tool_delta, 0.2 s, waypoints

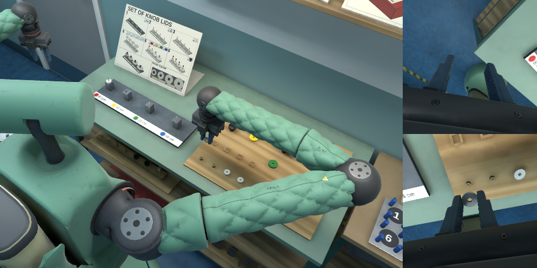R 59 993 796, 0 100 0, 82 0 -57, 23. L -643 940 1172, 0 100 0, 99 0 -10, 48. Base. Camera 1124, 3 77 64, 100 -4 0

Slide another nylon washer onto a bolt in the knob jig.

R517448488500500500477 L501500500 B500500500
